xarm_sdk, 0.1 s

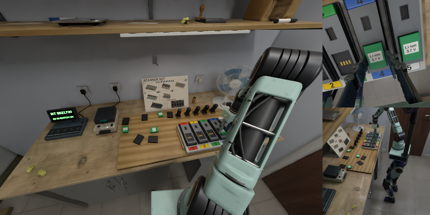R 427 -321 94, -1 0 -100, 14 -99 0, 46. Base. Camera 3 131 703, 74 -4 -67, -5 -100 0
arm.set_servo_cartesian([427.2, -320.5, 93.6, 180.0, 0.3, 7.9])
arm.set_gripper_position(284)
base.move(0.0, 0.0, 0.0)

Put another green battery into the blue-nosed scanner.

arm.set_servo_cartesian([427.2, -320.5, 91.6, 180.0, 0.4, 7.9])
arm.set_gripper_position(313)
base.move(0.1, 0.0, 0.0)
